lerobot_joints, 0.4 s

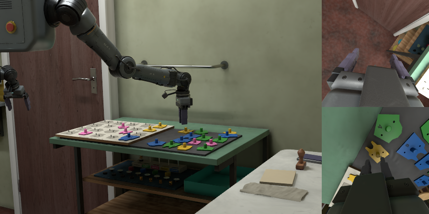R joints 36 17 24 42 7 -81 22, 558 -532 63, 0 0 -100, -85 -53 0, 30. L joints -10 7 16 114 -48 -77 49, 437 330 130, 42 9 -91, 20 -98 0, 94. Torso joints 535. Base. Camera -1615 -1204 503, 93 34 -16, 34 -94 -3
{"right_j1.pos": 36.3, "right_j2.pos": 16.9, "right_j3.pos": 23.6, "right_j4.pos": 42.0, "right_j5.pos": 7.3, "right_j6.pos": -81.4, "right_j7.pos": 22.1, "right_grip.pos": 32, "left_j1.pos": -9.6, "left_j2.pos": 6.8, "left_j3.pos": 15.9, "left_j4.pos": 114.3, "left_j5.pos": -48.3, "left_j6.pos": -77.1, "left_j7.pos": 48.9, "left_grip.pos": 100, "t1.pos": 535.3, "forward.pos": 0.0, "left.pos": 0.0, "turn_left.pos": 0.0}

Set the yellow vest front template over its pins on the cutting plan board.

{"right_j1.pos": 38.0, "right_j2.pos": 18.6, "right_j3.pos": 24.3, "right_j4.pos": 36.5, "right_j5.pos": 6.0, "right_j6.pos": -78.0, "right_j7.pos": 21.3, "right_grip.pos": 32, "left_j1.pos": -9.6, "left_j2.pos": 6.9, "left_j3.pos": 15.8, "left_j4.pos": 114.3, "left_j5.pos": -48.3, "left_j6.pos": -77.2, "left_j7.pos": 48.9, "left_grip.pos": 100, "t1.pos": 535.3, "forward.pos": -0.1, "left.pos": 0.0, "turn_left.pos": 0.0}
